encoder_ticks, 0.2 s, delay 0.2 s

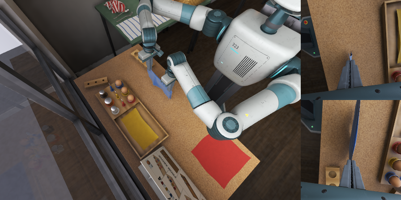R joints 84 74 -78 132 93 -96 -30, 430 -376 144, 0 0 -100, 100 -4 0, 2. L joints 88 -6 -84 100 -91 96 14, 436 -172 142, -1 0 -100, 100 -2 -1, 2. Torso joints 663. Base. Camera 798 84 892, -27 -33 -91, -77 64 -1
3008,2886,1156,3550,3101,960,1712,2,3045,1980,1094,3186,1010,3144,2213,2,663,0,0,2048

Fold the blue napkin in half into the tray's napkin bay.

3030,2882,1173,3545,3131,934,1714,3,3064,1978,1112,3183,1032,3157,2214,4,663,0,0,2048
